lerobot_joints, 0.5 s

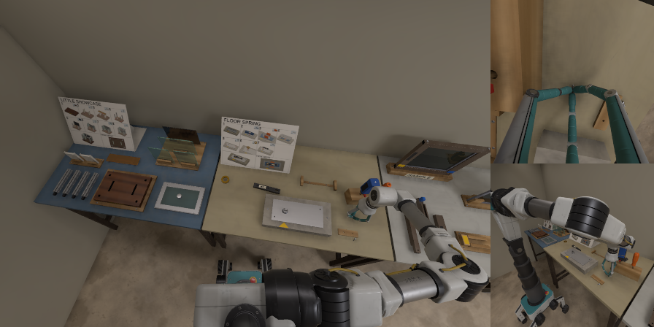R joints 28 84 -59 80 -90 59 18, 376 -588 12, 0 0 -100, -91 41 0, 4, tips 0 -7 199, 7 5 199, -8 4 199. Torso joints 430. Base. Camera 47 -13 1159, 50 0 -87, -1 -100 -1
{"j1.pos": 28.4, "j2.pos": 84.3, "j3.pos": -58.6, "j4.pos": 79.7, "j5.pos": -90.1, "j6.pos": 58.9, "j7.pos": 18.1, "grip.pos": 2, "thumb_x.pos": 0.0, "thumb_y.pos": -7.1, "thumb_z.pos": 199.4, "index_x.pos": 7.4, "index_y.pos": 4.6, "index_z.pos": 199.2, "middle_x.pos": -7.6, "middle_y.pos": 4.3, "middle_z.pos": 199.2, "t1.pos": 429.9, "forward.pos": 0.0, "left.pos": 0.0, "turn_left.pos": 0.0}

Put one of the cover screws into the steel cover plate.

{"j1.pos": 27.8, "j2.pos": 87.9, "j3.pos": -57.9, "j4.pos": 82.3, "j5.pos": -82.7, "j6.pos": 58.4, "j7.pos": 17.1, "grip.pos": 0, "thumb_x.pos": 0.0, "thumb_y.pos": -5.6, "thumb_z.pos": 199.2, "index_x.pos": 4.8, "index_y.pos": 2.7, "index_z.pos": 198.1, "middle_x.pos": -5.3, "middle_y.pos": 2.9, "middle_z.pos": 198.4, "t1.pos": 429.9, "forward.pos": 0.0, "left.pos": -0.1, "turn_left.pos": 0.0}
